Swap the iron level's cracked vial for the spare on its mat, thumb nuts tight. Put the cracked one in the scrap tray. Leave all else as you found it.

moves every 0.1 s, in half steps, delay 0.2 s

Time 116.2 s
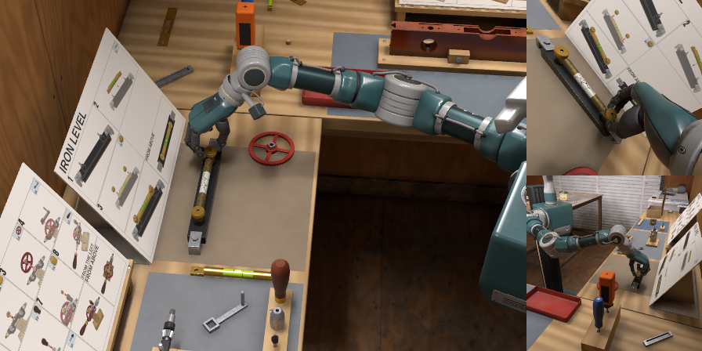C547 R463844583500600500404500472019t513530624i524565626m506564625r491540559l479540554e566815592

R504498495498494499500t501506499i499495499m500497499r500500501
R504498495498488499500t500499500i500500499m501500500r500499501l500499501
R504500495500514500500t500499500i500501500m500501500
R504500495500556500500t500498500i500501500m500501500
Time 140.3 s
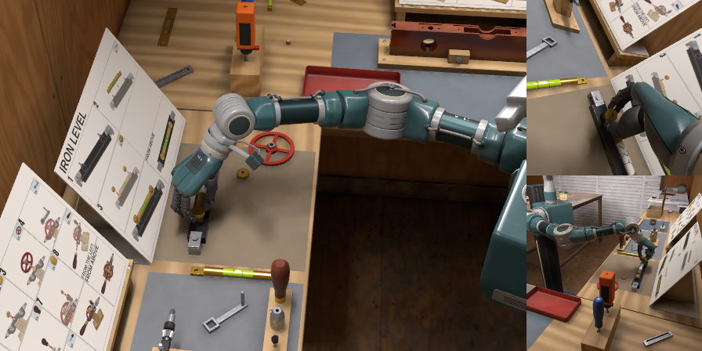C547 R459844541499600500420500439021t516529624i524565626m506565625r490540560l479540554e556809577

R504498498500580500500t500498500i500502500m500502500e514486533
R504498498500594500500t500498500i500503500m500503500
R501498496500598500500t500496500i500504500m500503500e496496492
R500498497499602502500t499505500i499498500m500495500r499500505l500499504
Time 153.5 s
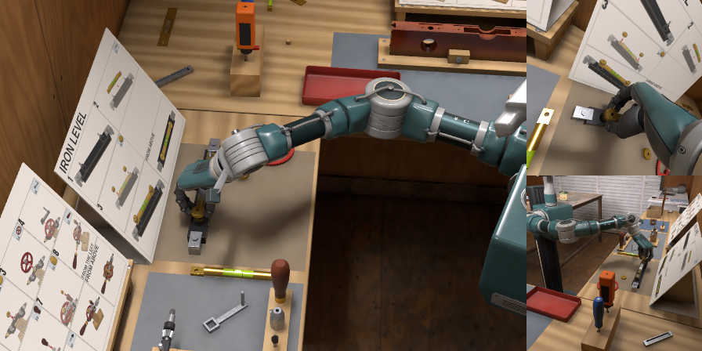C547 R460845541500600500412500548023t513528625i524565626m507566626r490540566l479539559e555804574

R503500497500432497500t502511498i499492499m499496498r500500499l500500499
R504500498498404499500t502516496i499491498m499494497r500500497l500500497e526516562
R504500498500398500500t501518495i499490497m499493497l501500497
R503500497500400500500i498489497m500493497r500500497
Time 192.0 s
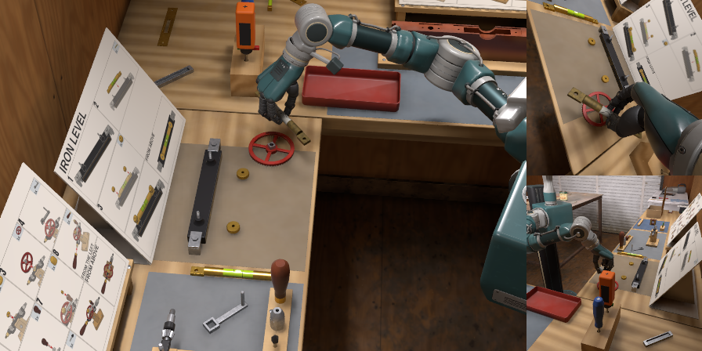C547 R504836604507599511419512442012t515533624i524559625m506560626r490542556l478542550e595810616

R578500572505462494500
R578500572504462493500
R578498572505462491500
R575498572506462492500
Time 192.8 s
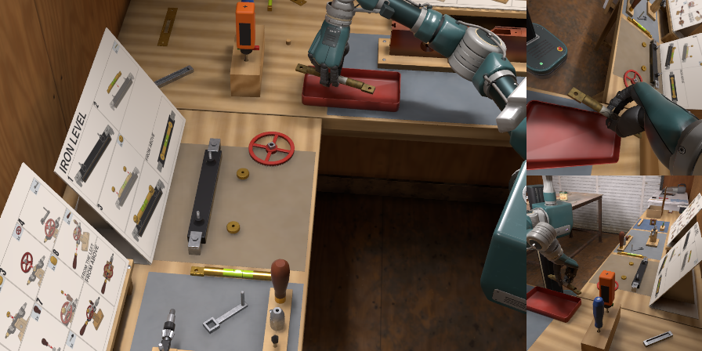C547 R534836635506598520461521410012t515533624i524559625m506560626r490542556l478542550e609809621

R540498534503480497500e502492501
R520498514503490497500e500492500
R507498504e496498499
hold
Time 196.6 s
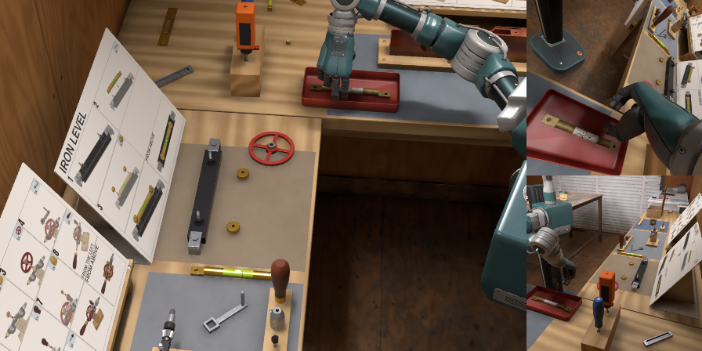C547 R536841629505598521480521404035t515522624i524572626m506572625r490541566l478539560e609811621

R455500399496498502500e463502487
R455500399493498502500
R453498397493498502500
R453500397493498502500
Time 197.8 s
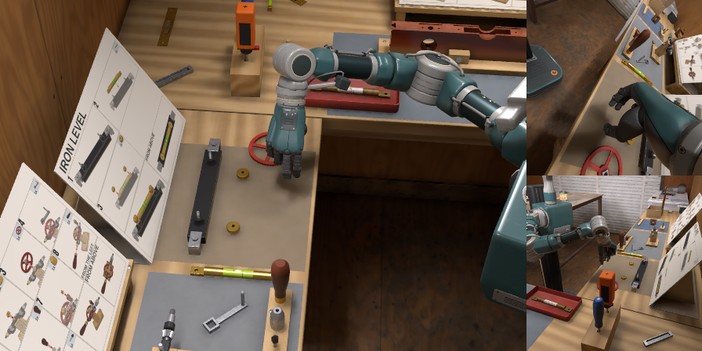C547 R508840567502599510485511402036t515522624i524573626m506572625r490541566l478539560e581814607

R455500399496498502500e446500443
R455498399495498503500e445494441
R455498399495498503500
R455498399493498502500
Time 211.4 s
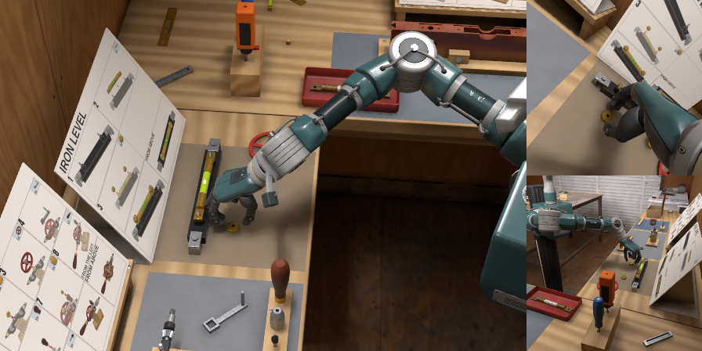C547 R477852540500600500400500510036t515522624i523573625m506573625r490540566l478539559e567788590

R501510498t500499501i500499501m500499501r500500501l500500501
Rt500503500i500496500m500496500
Rt500503500i500495500m500495500
Rt500504500i500494500m500495500
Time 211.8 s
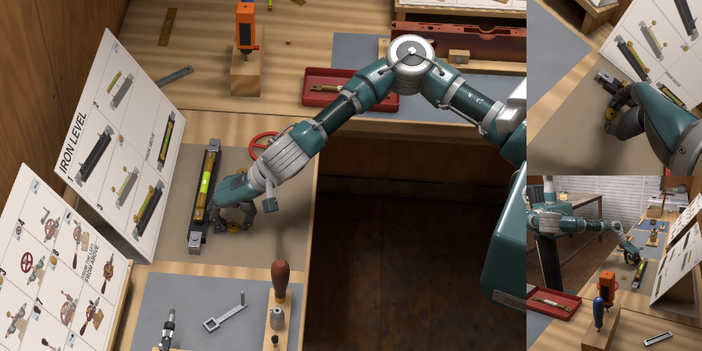C547 R478856540500600500400501510030t515526624i524571625m506570625r490540565l479539559e566789590

Rt500504500i500495500m500495500
R501498498502498501500t500499500i500500499m500495500
Ri500501499m500498500
R501500498500500500500t500506498i499495499m500499499r500500499l500500499
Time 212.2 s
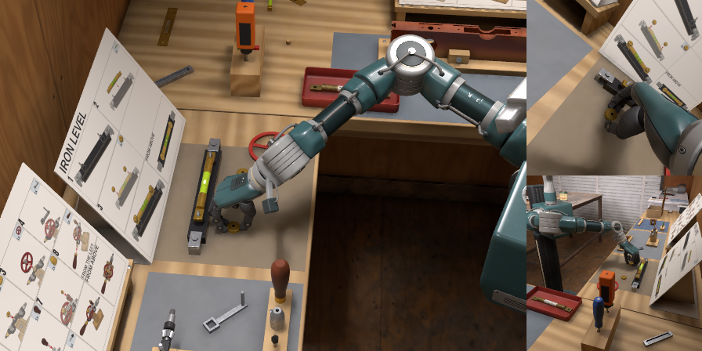C547 R478856540500600500400500510023t515528625i524566626m506565625r490540566l479539560e566790590

R500500497500502500500t501513497i499493499m500498498r500500497l500500497
Rt500508499i499495500m500499499l501500497
Rt501508498i499495499m500497499r500500497
R503498497t501509498i499494499m500496499r500500497l501501498
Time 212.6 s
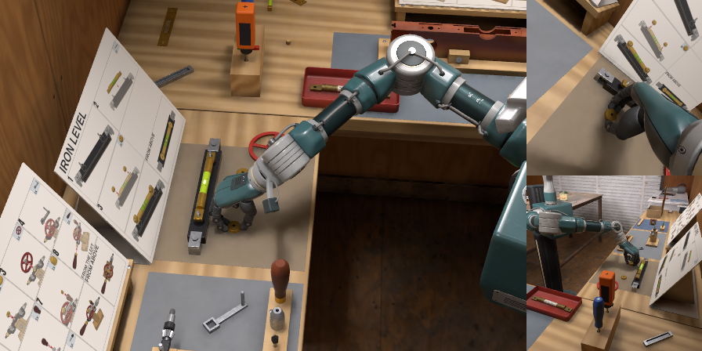C547 R478856540500600500400500510021t515528624i524565625m506564625r490540565l478539558e566790590

Rt502510497i499493498l501500498
Rr500500497l500500498
R501500498l500500498
R501496498t501511497r500501497l500500498
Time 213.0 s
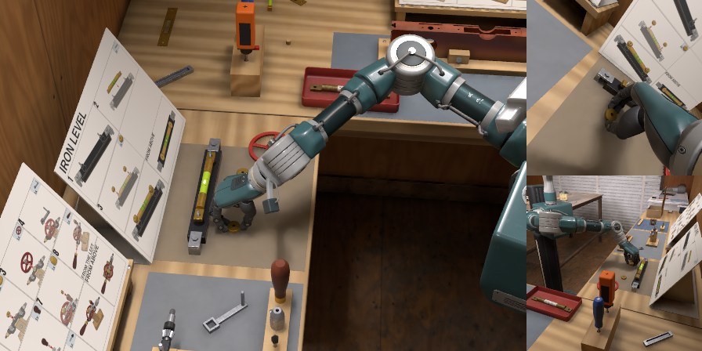C547 R478856540500600500400500510021t515529624i524565626m506564625r490540561l479540555e566789590

R501482498l500501498
R500460497m500496498r500501498l500501498
R500432497i499493498
R497416497t502512497r499501499l500501499e508462494
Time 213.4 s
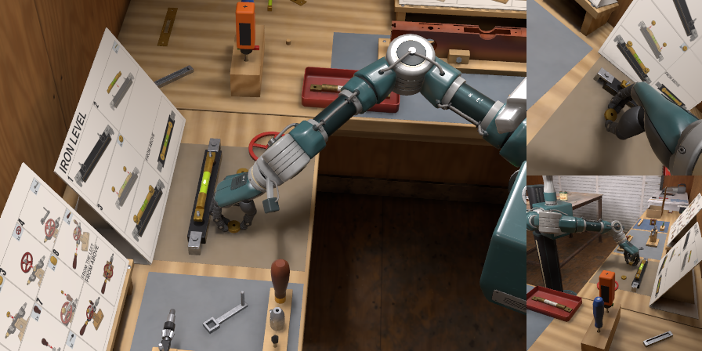C547 R478855540500600500400500510021t515529624i524565626m506564625r490541558l479540553e567789590

R488422498500490500500e504472493
R480444496500480500500e496490492
R476470498500472500500r500501499e493512496
R477486499500468500500e493520499
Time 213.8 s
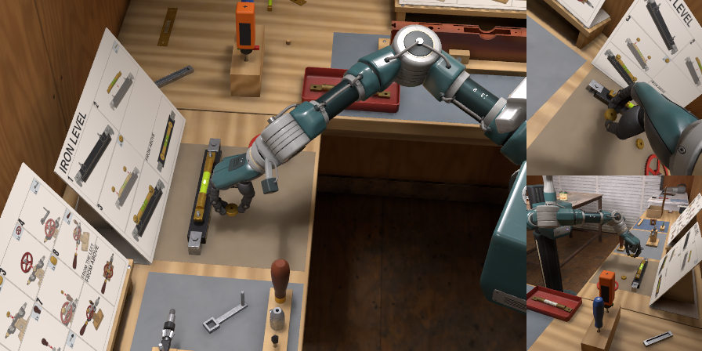C547 R477840540500600500400500508020t515529624i524565626m506563625r490542557l478541551e568783589

R479494500500464500500e488528498
R477496499500462500500e487528494
R474500499500462500500i499492498
R472500499500464500500t502514497i499491498m500495499
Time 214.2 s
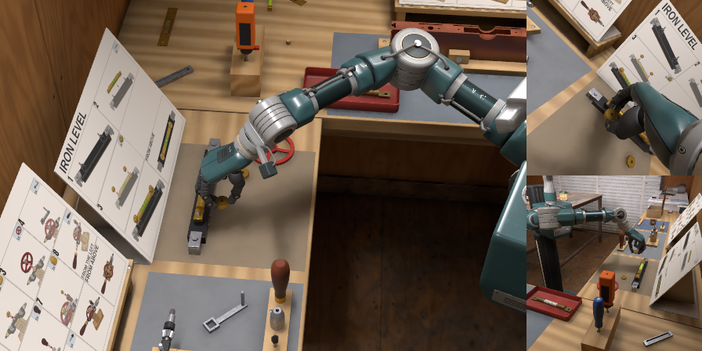C547 R472836540500600500401500486020t515529624i524565626m506563625r490543556l478542551e567785589

R472502499500464500500
R472500499502464501500m500495498
R473500498502464501500i498491497
R476500498502466501500
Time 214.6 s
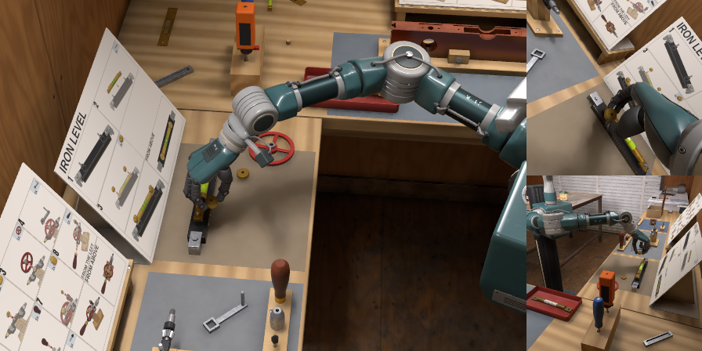C547 R466836541501600499408500461020t515529624i524565626m506563625r490543556l478541551e563792585

R481502497500472500500
R488502498500482500500
R496500499500490500500
hold
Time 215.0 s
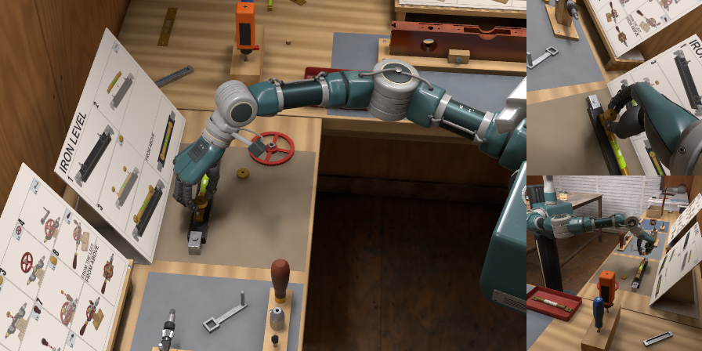C547 R460836541500600500419500441020t515529625i524564626m506563625r490543556l478541551e558797578

R501498498
hold
hold
R503502497
R503504497
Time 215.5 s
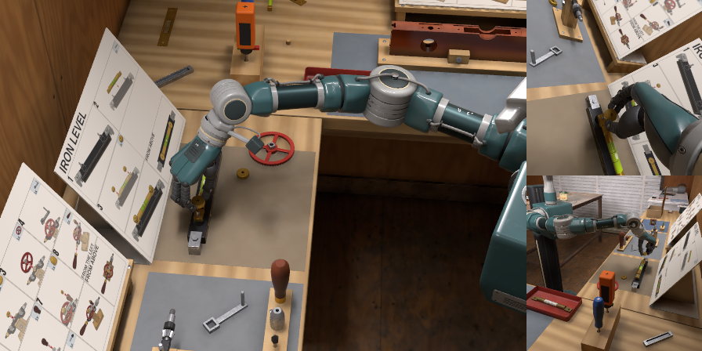C547 R460836541500600500422500438020t515529625i524564626m506563625r490543556l478542551e556798576

R501508498
R501510498
R501510498
R501510498
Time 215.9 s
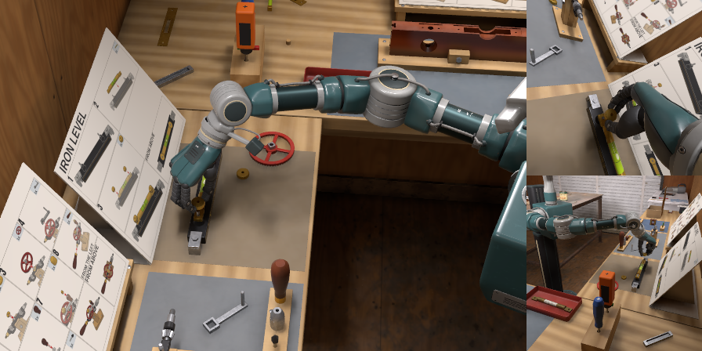C547 R459838541500600500422500438020t515529625i524564626m506563625r490543556l478542551e556798576

R501510498
R501510498
R501510498t502514496m500496499
R501510498
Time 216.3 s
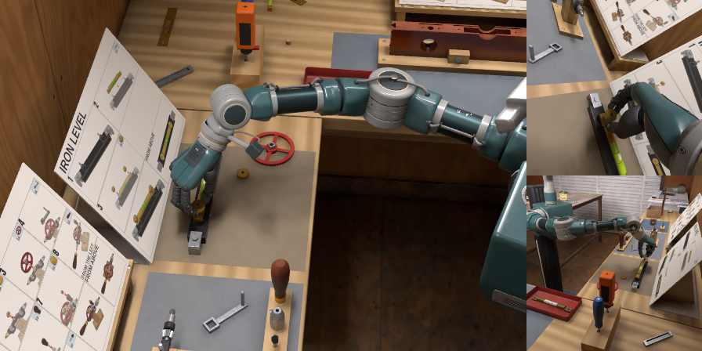C547 R459840541500600500422500438020t515529625i524564626m506563625r490543556l478542551e556799576

R503510497
R503510497
R503512497
R503512497
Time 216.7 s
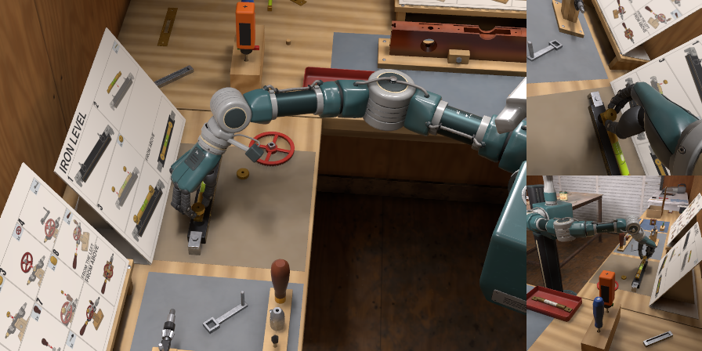C547 R459842541500600500422500438020t515529624i524565626m506563625r490543556l478542551e556801577

R504508498
R503498497
hold
hold
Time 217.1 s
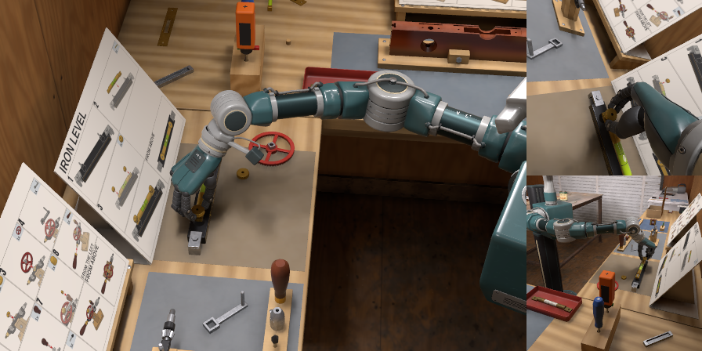C547 R459844541500600500422500438020t515530624i524565626m506564625r490543556l478541551e556802577

hold
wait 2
R504500498500534500500
R504500498500568500500t503514496i499490497m499495498
R504498498502588501500t503515496
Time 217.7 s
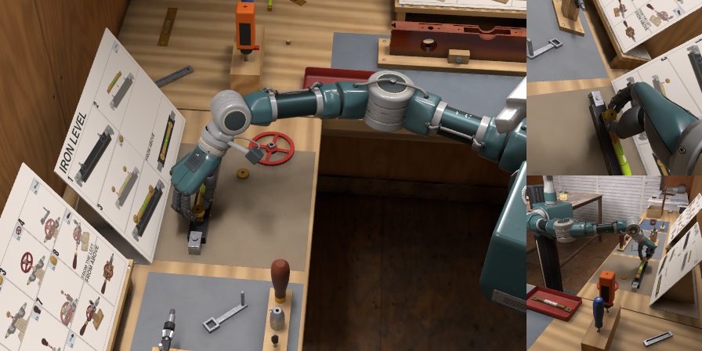C547 R459843541500600500422500438020t515529624i524565625m506564625r490543556l478542551e556802577

R503498497502588501500i498489497m500494498e504446493
R503500497500592500500e492462475
R503500497500602500500e478490455
R501500496500610500500t503511497i498491497m500496498
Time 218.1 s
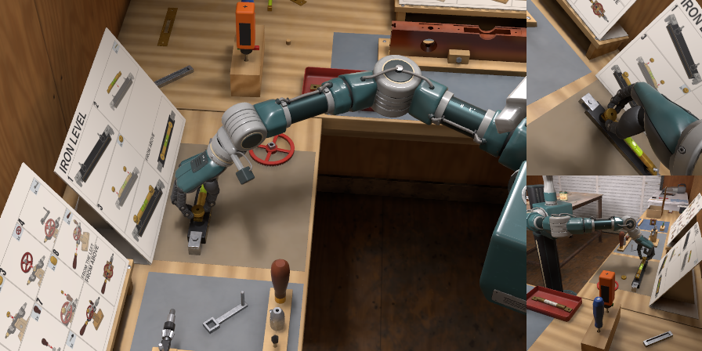C547 R460844541500600500401500485020t515530624i525565625m506564625r490543556l478542551e559794580

R501500496500586500500t501504499i499497499m500498499
R498498496500544500500t499500500i500501500m500501500e481514460
R500500497501476498500t500499500i500502500m500502500
R501500498501418498500t501499500i500502500m500502500
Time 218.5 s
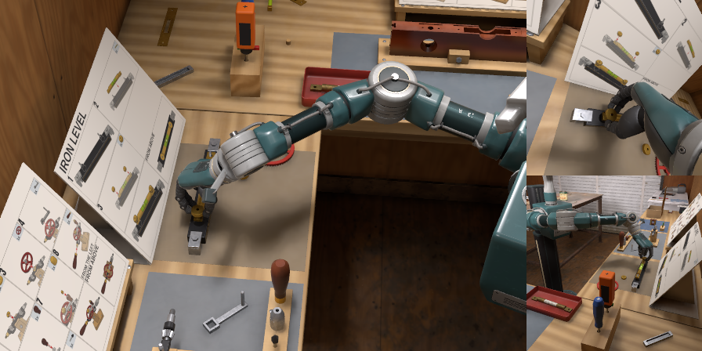C547 R460844541500600500413500550021t515529624i524565625m506564625r490543556l478541551e555791571

R503498500500394500500t501499500i500503500m500502500
R502500501500396500500t500496500i500504500m500504500r500500501l500500501
R501500498499402502500t500502500i500496500m500496500r500498510l501498509
R501500498499406502500t500502500
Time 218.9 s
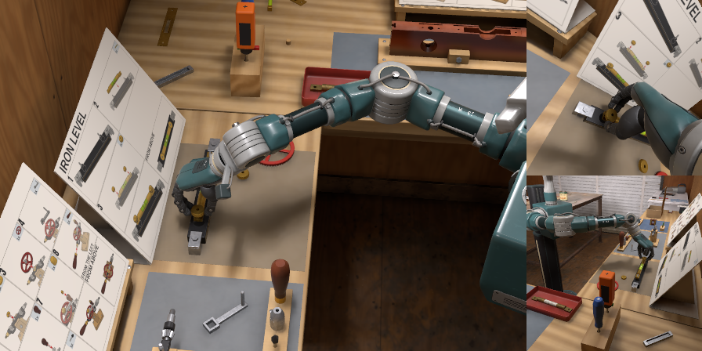C547 R460844541501600500401501514025t515527625i524567625m506566625r490543556l478541551e557797578

R501498498499408502500t500502500
R503500497500424500500t500503499i499498499m500499499l500500501
R502500494500454500500t501509498i499495499m500497498r500500499l500500499
R504500495502498501500t501515496i499493498m500494497r500500497l500500497
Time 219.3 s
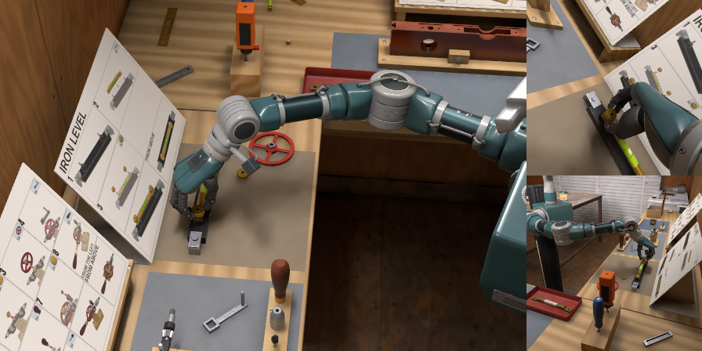C547 R459844541500600500413500450023t515527625i524566626m506564626r490540566l479539560e557805579

R504498498502546501500t501516496i499492498m500493498e512488529
R504498498500578500500m500493498r500500497l501500497
R501498498500590500500r500500497
R501498498500592500500i498492498m499492497l501501498
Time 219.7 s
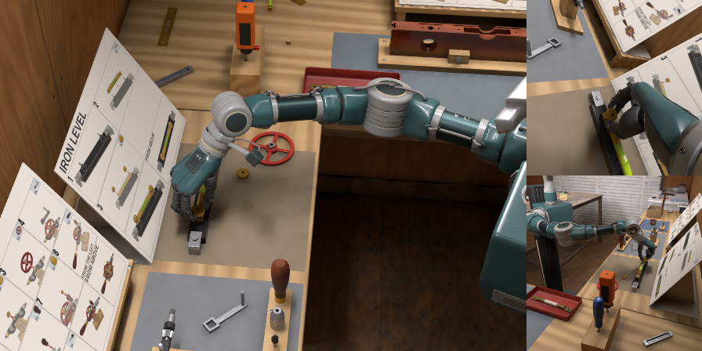C547 R459844541500600500417500445020t514529624i524565625m506564625r490540563l479539557e557805578

R500498497500596500500t503515496r500500497l500500498e491492477
R500500497500608500500
R500498497502610501500t501510497i499494498m500495498l500500499
R500498497502578501500t500503500i500499500m500499500r500500501l500500501
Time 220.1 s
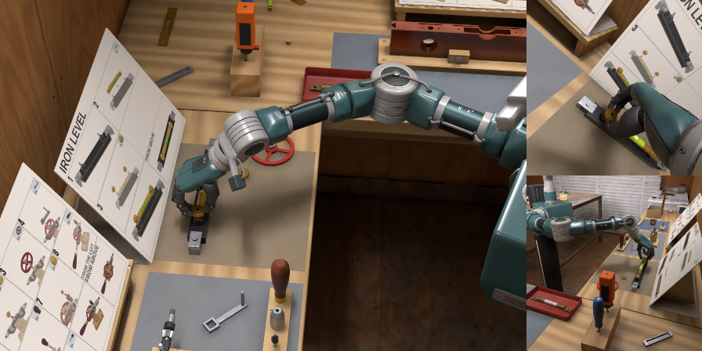C547 R460844541501600500400501504020t515530624i524565626m506563625r490540560l479540555e558800579

R501498498502526501500t499500500i500501500m500501500
R503498500500456500500t501499500i500502500m500502500
R503500500501406498500t501499499i500503500m500503500
R502500501500392500500t501498500i500503500m500503500e527520557
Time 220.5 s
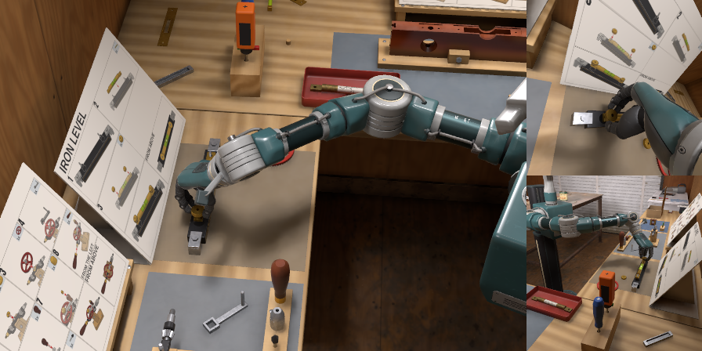C547 R459844541500600500415500553022t513527625i524565626m506564625r490540560l479540555e554799570

R501498498500396500500t500499500i500501500m501502500r500500504l501500503
R501498498500402500500t501501500i500494500m501495500r500500506l500499505
R501500496499404502500i500494500
R500500497499410502500i500499500m500495500l500500502
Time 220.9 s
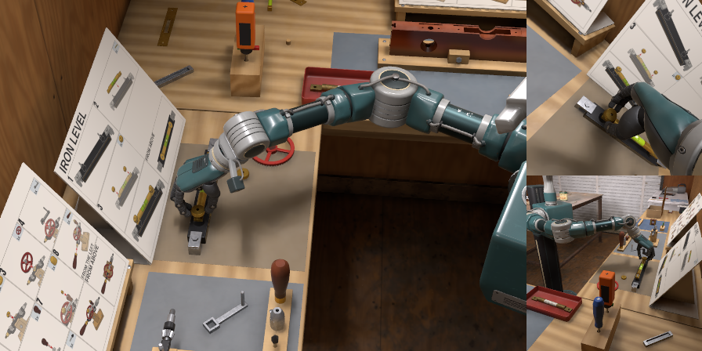C547 R460844541501600501400501490027t514526625i524568626m506568625r490540561l479540556e558802580

R504500495499436502500t500506499i499497499m500499499
R505500494500470500500t501512497i499494498m500497498r500500497l501501498
R505498497500520500500t502516496i499491498m500494497
R503498497500562500500t502514496i499491497r500500497l501500497e515488531
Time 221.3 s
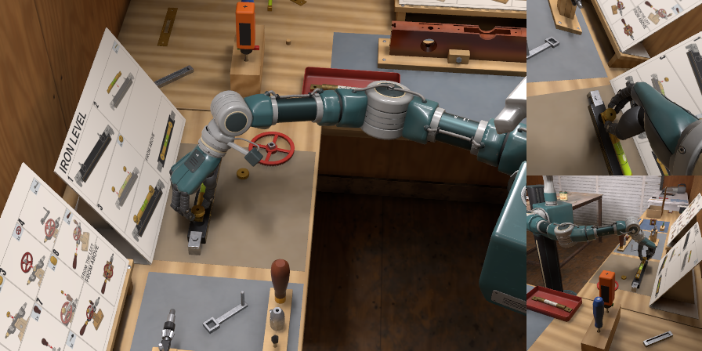C547 R459844541500600500422500437022t515527624i524566626m506563626r490540566l479539560e556807576

R503498497500588500500t503515496m499492497r500500497l500500497
R503498497500596500500r500500497
R503498497500598500500i499491498r500500497l500500498e495494488
R501498496500606500500r500500497l501501498
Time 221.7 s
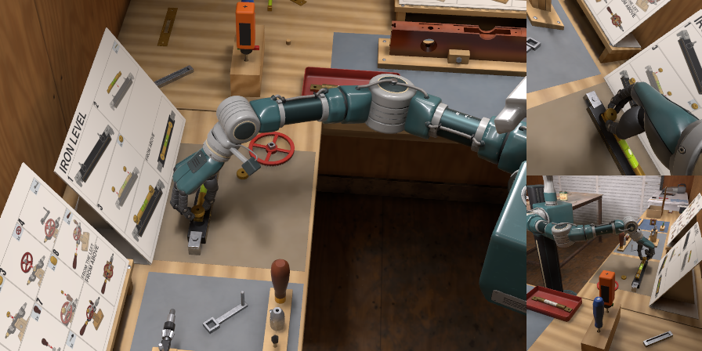C547 R459844541500600500407500464020t514530624i524565625m506564625r490540562l479540556e558805580

R501498496500614500500t503513497i499491498m500493498l500500498
R501496496502594501500t501506499i499496499m500497499r500501500l500500499
R500498497503556503500t500501500i500501500m500501500r500500502l500499502
R500498497502492501500t501500500i500502500l500500502
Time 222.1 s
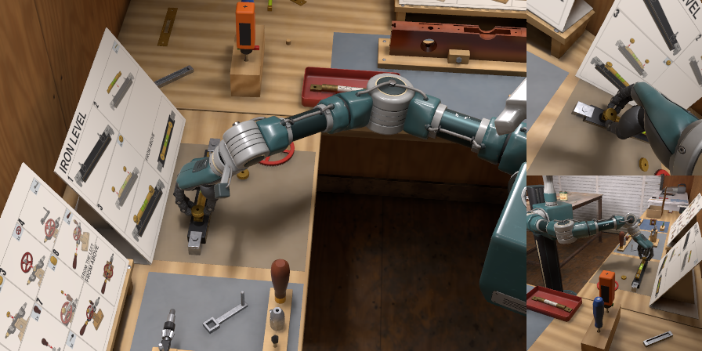C547 R460844541501600499406501534020t514529624i524565626m506563625r490540559l479540554e555803575

R501500498500428500500t502499500i500503500m500501500
R502500501500394500500t502498500i500503500m500502500e529516564
R502498501500390503500t500497500i500504500m500504500
R501496498500396503500t500505500i499494500m501500500r500500505l500499504
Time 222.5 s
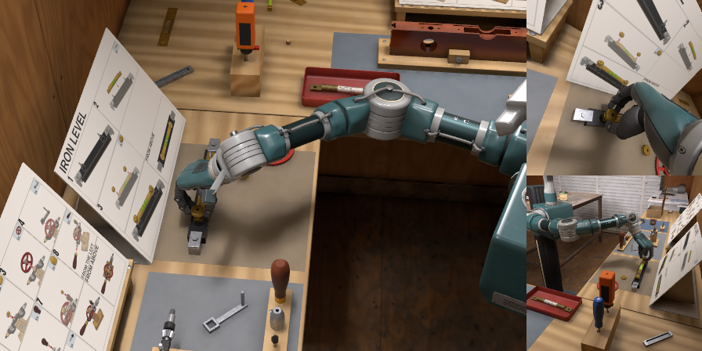C547 R459844540501600500406501535024t514527625i524567626m506565625r490540561l478540555e555803574

R501500498500402500500i499494500m500499500e495518496
R500500497500404500500t501506500i500493500m500499500
R501500496499424502500t500503499i500496499m500498499
R503502497499458502500t500510497i499494498m500496498r500500499l501501499
